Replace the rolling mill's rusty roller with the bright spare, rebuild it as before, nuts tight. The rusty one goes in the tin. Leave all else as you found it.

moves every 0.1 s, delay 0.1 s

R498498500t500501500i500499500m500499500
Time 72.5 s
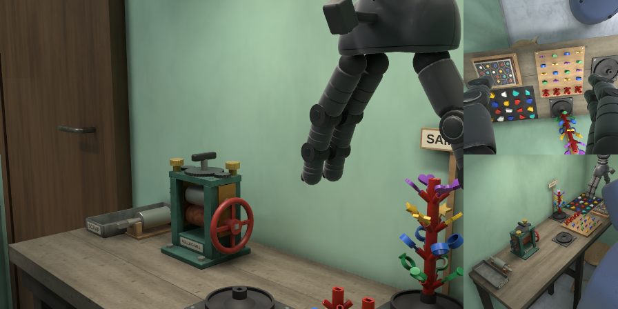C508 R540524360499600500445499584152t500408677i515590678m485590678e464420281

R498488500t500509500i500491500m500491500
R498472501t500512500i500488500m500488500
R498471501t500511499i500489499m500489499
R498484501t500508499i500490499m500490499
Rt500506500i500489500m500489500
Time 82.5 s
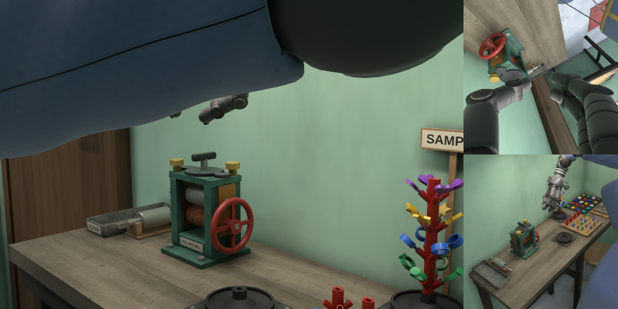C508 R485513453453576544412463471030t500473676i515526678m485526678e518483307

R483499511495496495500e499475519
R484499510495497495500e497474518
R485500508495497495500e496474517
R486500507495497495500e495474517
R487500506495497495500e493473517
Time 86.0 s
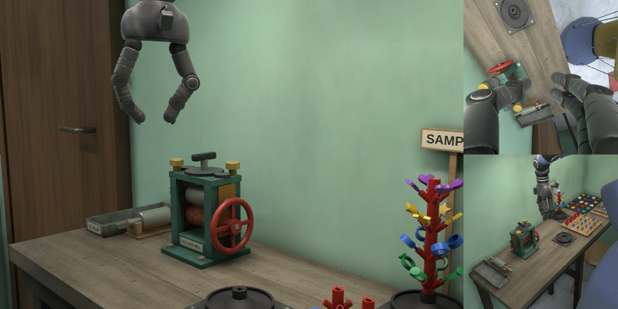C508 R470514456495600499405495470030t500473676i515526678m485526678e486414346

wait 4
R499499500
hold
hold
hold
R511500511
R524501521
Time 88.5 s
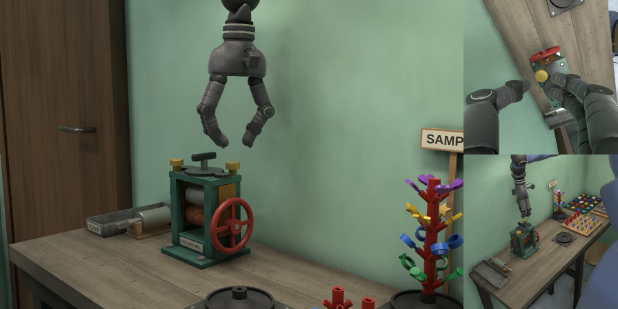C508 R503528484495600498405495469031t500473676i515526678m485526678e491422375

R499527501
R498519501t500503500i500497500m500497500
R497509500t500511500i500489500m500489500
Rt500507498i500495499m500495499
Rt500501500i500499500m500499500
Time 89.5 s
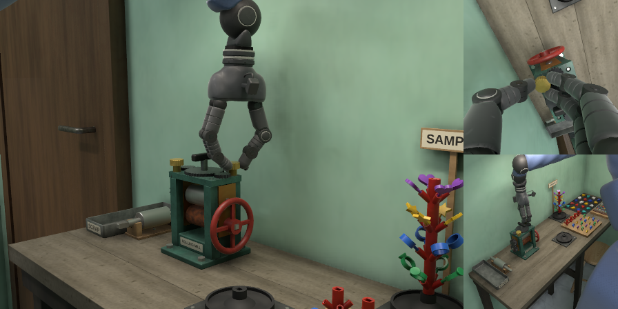C508 R503540484495600498405495470014t500481676i515518677m485517677e497428376

R498498501500490500500t500530484i500475489e496497503
R498498501500480500500
R498498501500475499500
R498498501500472499500
R497498501501464500500e488488508
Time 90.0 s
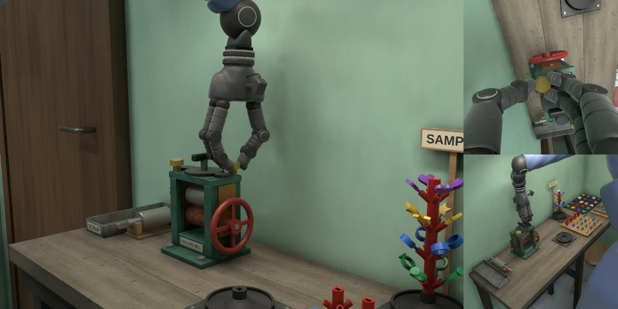C508 R503540484495600497415495448013t500482675i515518677m485516676e494426378

R497498502500455500500
R497498502500450499500
R497498501501449499500
R497498501501462499500e487489505
R498498501500483499500
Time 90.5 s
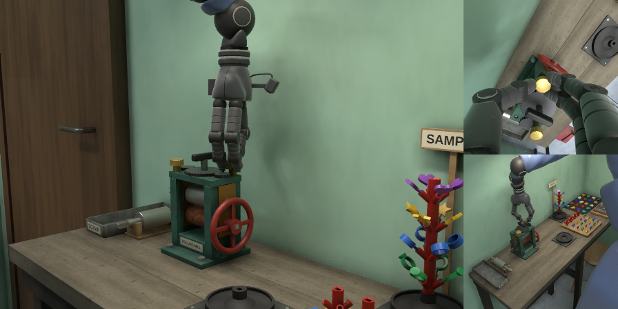C508 R502540484499600495481494402013t500482675i515518677m485516677e485418382

hold
hold
R499499500500500500500
hold
hold
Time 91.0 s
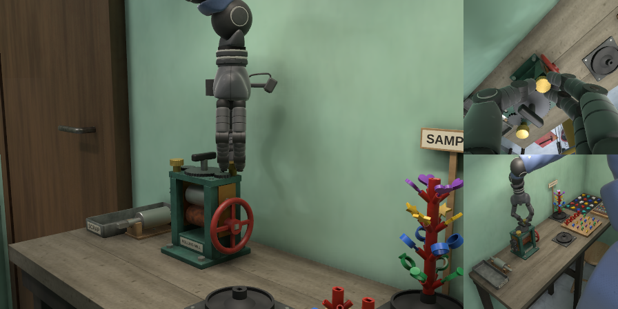C508 R502540484500600494497494400013t500482675i515518677m485516677e483416383

hold
R499499500500500500500
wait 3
Rt500527487i500477491m500480492
Rt500513495i500489496m500491497
R499498501501501500500t500499500i500501500m500501500e509508497
Rt500498500i500502500m500502500e510509496
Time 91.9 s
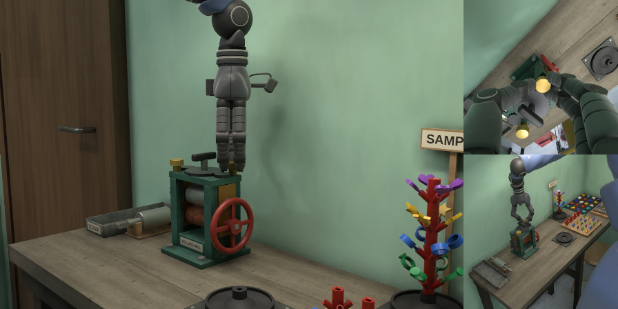C508 R502539484500600494496494400015t500481676i515519677m485518677e484416383

Rt500497500i500502500m500502500
Rt500497500i500503500m500503500
Rt500497500i500503500m500503500
Ri500503500
Ri500501500m500502500
hold
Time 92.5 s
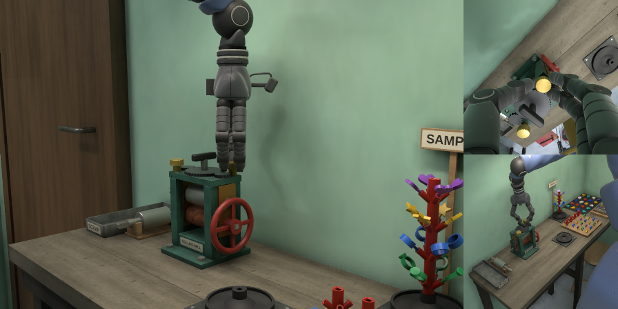C508 R502539485499600495496495400024t500476676i515524678m485523677e485417382

hold
Rm500501500
Rt500498500i500502500m500502500e508507499
R498498499501511499500t500493501i500506501m500507501
R498498497502526499500t500493501
R497498495503535499500
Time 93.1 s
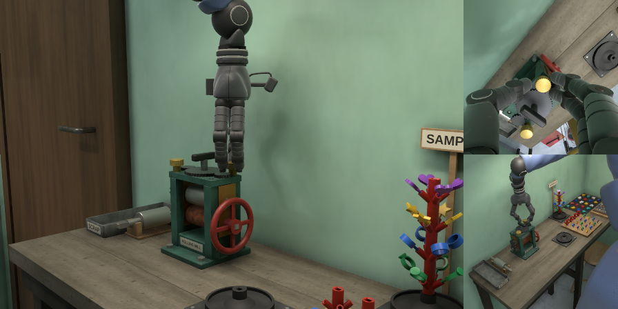C508 R502539484500600496484496401032t500472676i515527678m485527678e487419381

R496498495503537499500t500497500i500502500
R494497494502526500500
R492498492501511500500i500501500m500501500
R488499495
R484499501
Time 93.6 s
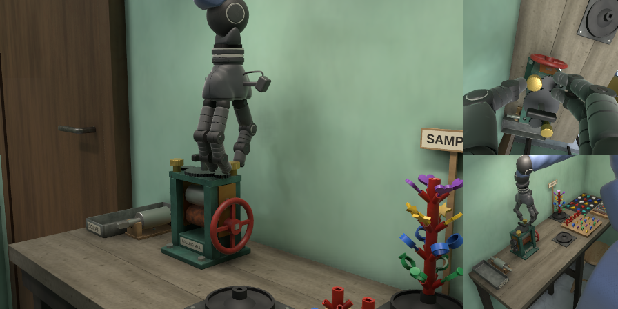C508 R500539481500600500443500418043t500464677i515530678m485530678e494424373

R482499501t500506499e498498503
R483499497t500508499e498498498
R487499491t500508499
R493499486t500508499
R501498484t500507499
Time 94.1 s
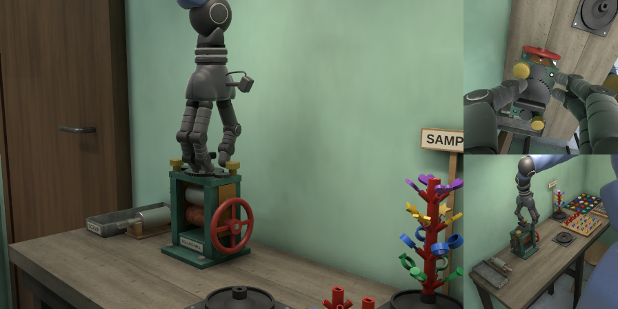C508 R492539479500600500443500418041t500466677i515530678m485530678e493423371

R509499483
R515499486
R518499491t500496501
R517500499t500493501
R514500505t500492502
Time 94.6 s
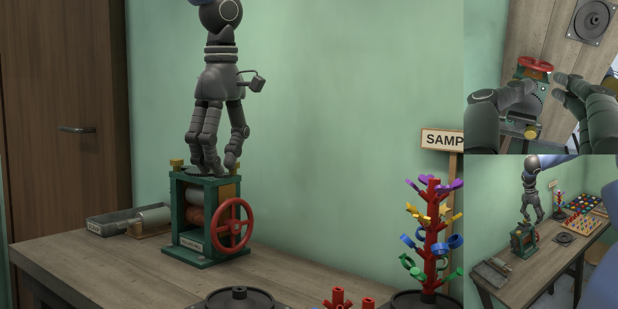C508 R499539472500600500443500418031t500477675i515530678m485530678e495424364

R509499510t500490502
R504499515t500487503e499499514
R497499518t500486503e497499517
R489498520t500484503e498500516
R481500518t500490502e499501514
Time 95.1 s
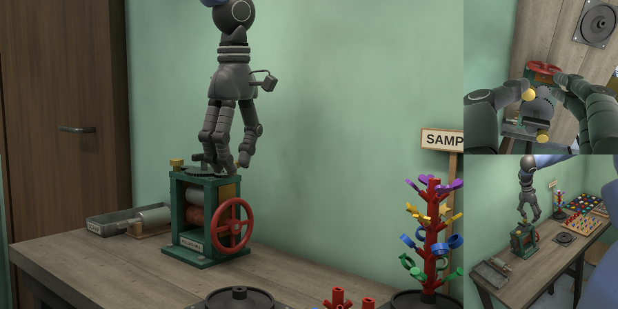C508 R502538479500600500442500419045t500462677i515530678m485530678e494424370

R479499511
R482498502t500501500
R485498496t500505499
R489499491t500507499
R494499488t500508499
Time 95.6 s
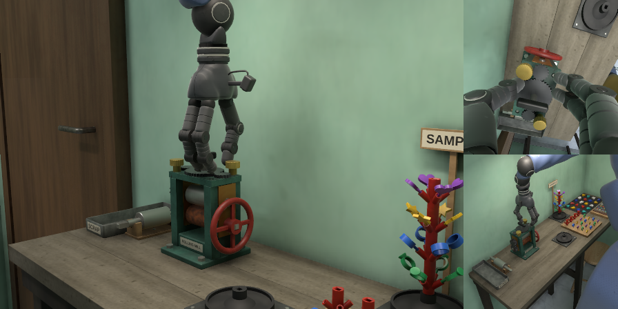C508 R493539480500600500443500418046t500461678i515530678m485530678e493423372

R500499485t500508499
R508499483t500509499
R516499484t500507499
R522499488
R519499497t500495501e501501499
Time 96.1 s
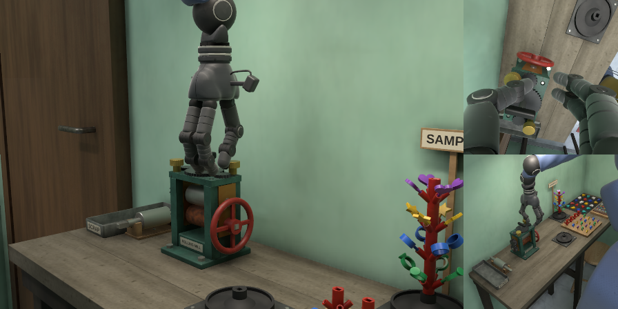C508 R496538473500600500444500417031t500477675i515530678m485530678e495424365

R515500505t500492502e499500506
R508498512t500492502
R503498515t500490502
R496499517t500489502
R489498519t500487502
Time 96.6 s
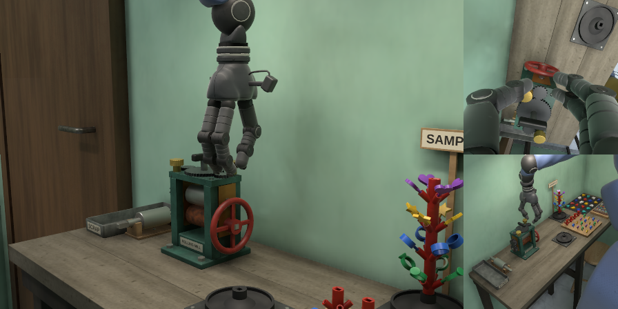C508 R503539475500600500442500418034t500473675i515530678m485530678e494424367

R481499518t500492501
R479499512
R481498503t500503500
R485498496t500505500
R490499491t500506500
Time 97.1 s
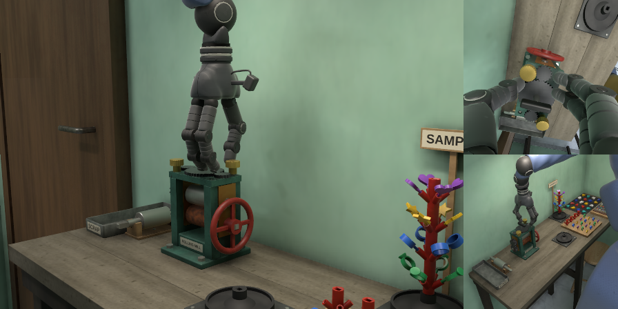C508 R494538481500600500443500418045t500462677i515530678m485530678e493423373

R494499487t500506499
R500499485t500507499
R508499482t500509498e502501485
R515499485e502501487
R521499489e503502491
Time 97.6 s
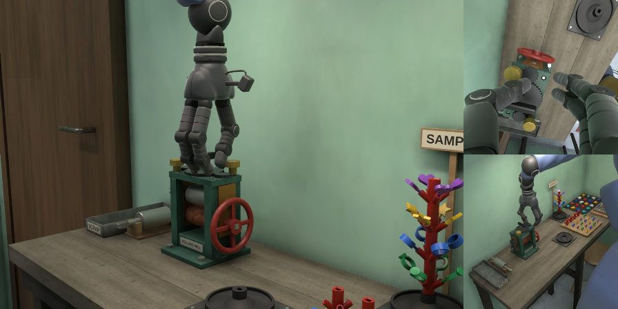C508 R495538474500600500444500417032t500476675i515530678m485530678e494423365

R519500498t500494502
R515500506t500492502
R509499512t500492502
R503499515t500490503
R496499517t500489503
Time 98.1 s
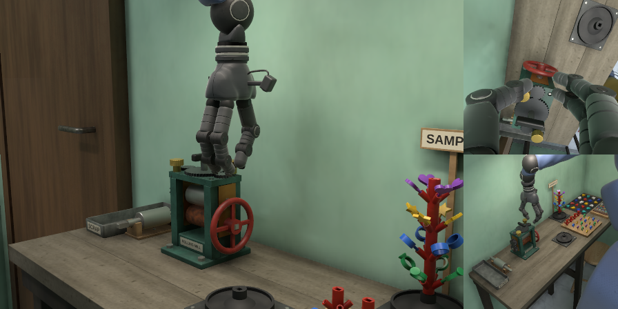C508 R502538474500600500443500418033t500475675i515530678m485530678e495424366

R489498519t500488503
R481499518t500491501
R478499512t500499500
R481499503t500502499
R485499496t500505499
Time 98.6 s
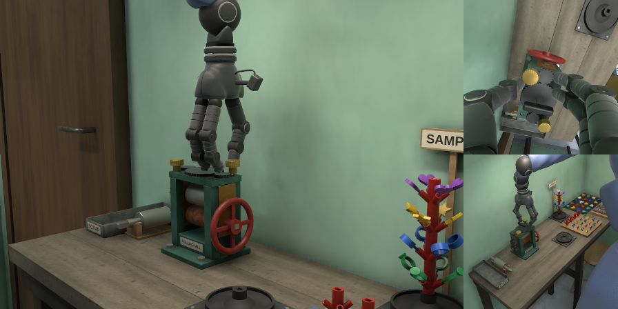C508 R496538482500600500443500418046t500461678i515530678m485530678e493424373

R489499491t500506499e501499492
R493499488t500507499e501499488
R497498489t500508499e502500490
Rt500509499
Rt500506499
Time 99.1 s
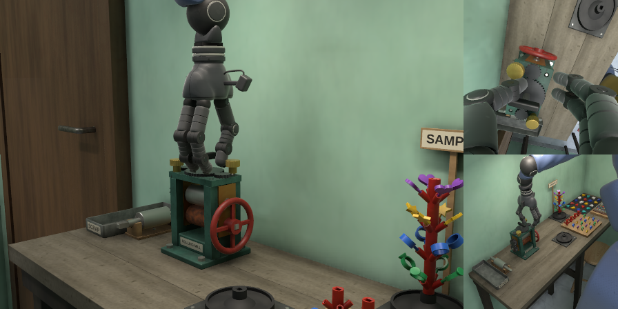C508 R492538477500600500444500417040t500468677i515530678m485530678e493423369

hold
Rt500500499
Rt500498500
Rt500497501
Rt500496501
R503499497t500495501
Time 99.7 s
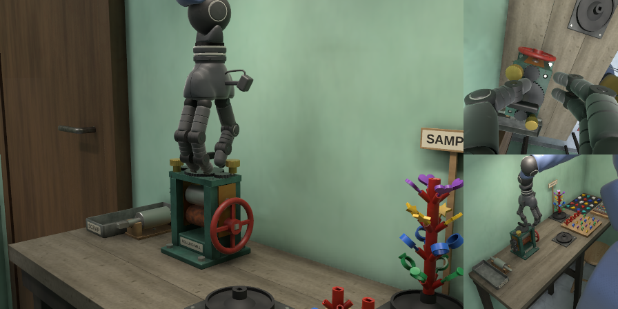C508 R492538477500600500444500417035t500472675i515530678m485530678e494423368

R508499491t500494501
R514499487t500493502
R518499490t500491503
R515500493t500488503
R507501493t500487503
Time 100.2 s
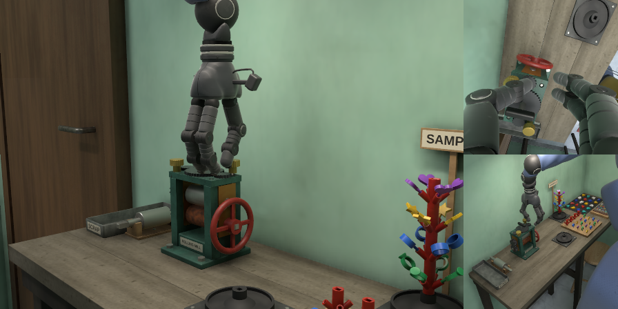C508 R497538472500600500444500417033t500475675i515530678m485530678e495424364

R505500497t500489502
R512498506t500492501
R514498515t500496500e499501515
R510499521t500504499
R502499524499511501500t500512499i500495500m500495500
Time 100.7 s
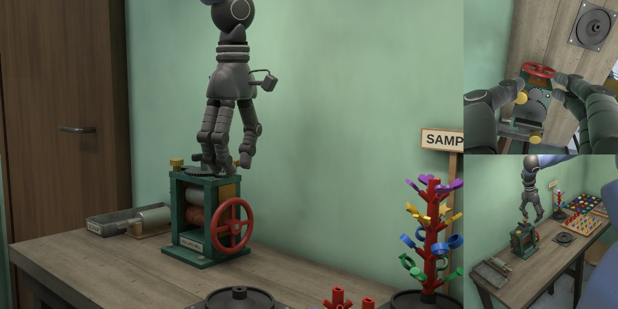C508 R503538473500600500443500418047t500461678i515530678m485530678e495424365

R495500526497530503500t500512499
R494501520497544503500t500506500i500495500m500495500e510516524
R497501510498548502500t500502499i500498499m500498499e513517507
R499500501500538501500t500505499i500495499m500495499e512515496
R500499499501519500500t500508500i500492500m500493500
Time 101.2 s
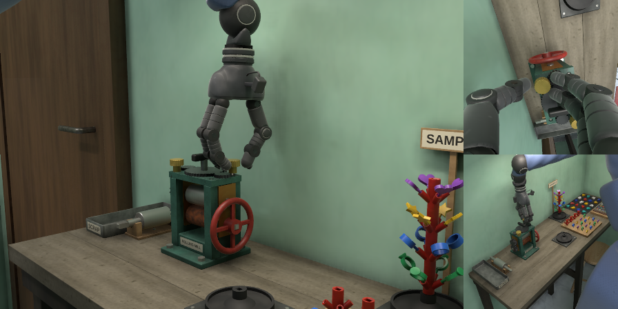C508 R503539484495600498405494468029t500472676i515525678m485525678e499431375

Rt500501500i500499500m500500501
Rt500505498i500496499m500496499
Rt500509496i500493497m500492497
Rt500512496i500491497m500490497
Rt500509498m500493498
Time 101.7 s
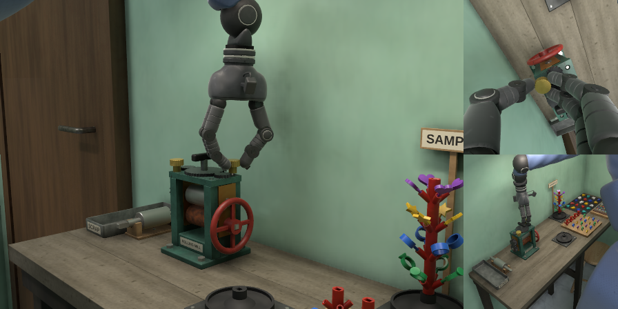C508 R503539484495600499403495477017t500480675i515520677m485520677e499432375

Rt500506498i500493498m500495498
R498498501500489500500t500505498
R498499501500469499500
R497499502500456499500t500506498m500494498
R497498502500451499500t500508498i500492498m500493499e484484513
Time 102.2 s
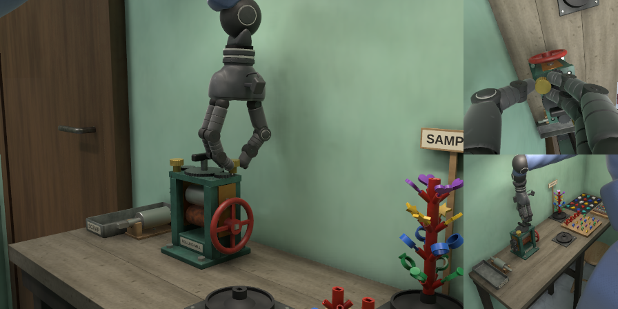C508 R503539484496600498414495449016t500481675i515519677m485519677e498430376

R497498502500451499500t500510497i500491497m500492498
R497498501500450499500t500511496i500490497m500491497
R497499501500449499500e483483509
R496499501500448499500t500512496i500489497m500490497
R496498500500448499500
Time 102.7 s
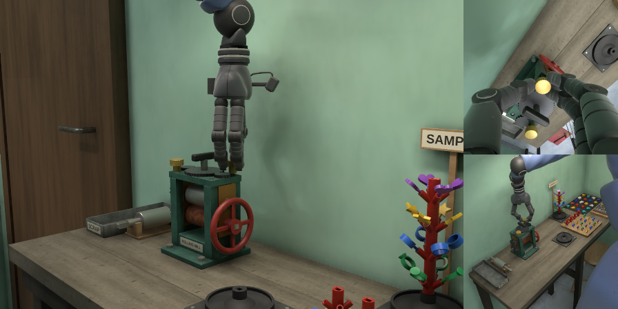C508 R502539484500600495490495401015t500481675i515518677m485519677e488421381

R497498500500453500500
R497497500500472500500
Re502502499
R498497500
hold
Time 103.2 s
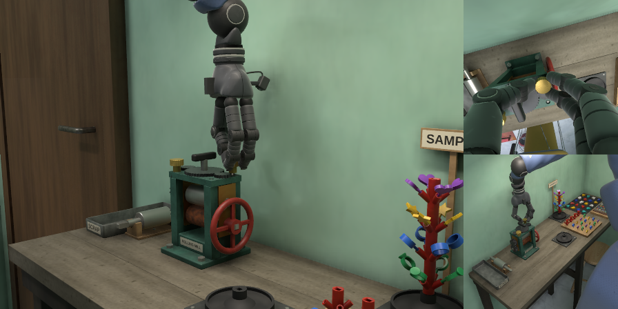C508 R502539484502600495543495410015t500481676i515518678m485519678e483415382

hold
R498498500t500508496i500493497m500493497
R499499500t500502499i500498499m500498499
Rt500499500i500501500m500501500
R498499500500503500500t500498500i500502500m500502500
R499499501500520500500t500497500i500504500m500504500
R500499501500538500500t500496500i500504500m500504500
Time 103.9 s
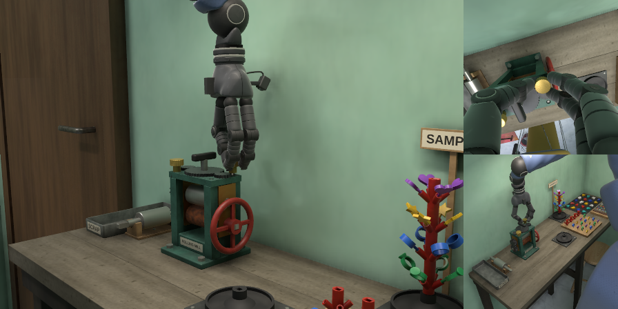C508 R502539484502600495538495408019t500479676i515520678m485520678e484416381

R501499500500546500500t500498500i500503500
R501499500500547501500t500499500i500502500
R500500500500548501500t500499500e516517497
R500499499499547500500
R500498499499547500500t500498501
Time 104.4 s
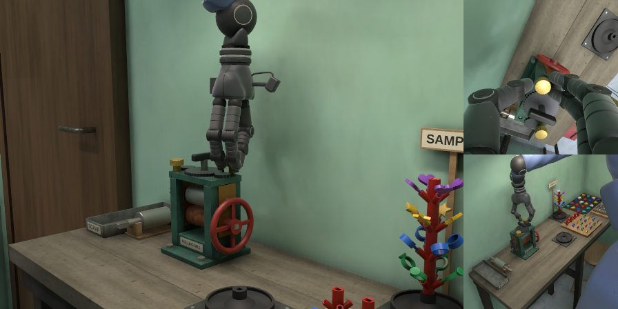C508 R503539484497600496447495415026t500475676i515524678m485524678e493425379

R500499499500547500500
R500500499500548501500m500501500e516518492
R500499499500544501500t500504500i500495500m500496500
R499498499500527500500t500506500
R498498500500510500500t500506500i500495500m500495500
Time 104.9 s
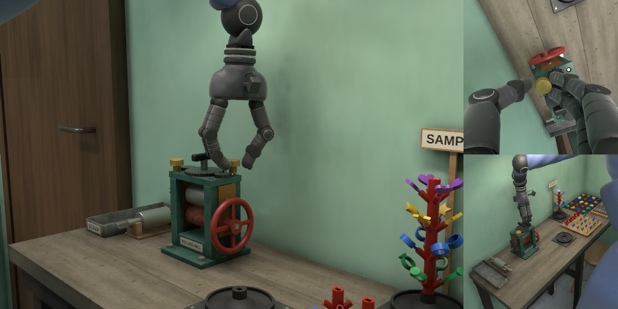C508 R503539484495600499404495473024t500476677i515522678m485523678e500432375

Rt500505500i500499500m500501500
Rt500501499i500498499m500499499
Rt500506497i500494498m500495498
Rt500511495i500490496m500490497
Rt500509497i500491497m500492498
R498498500500496500500
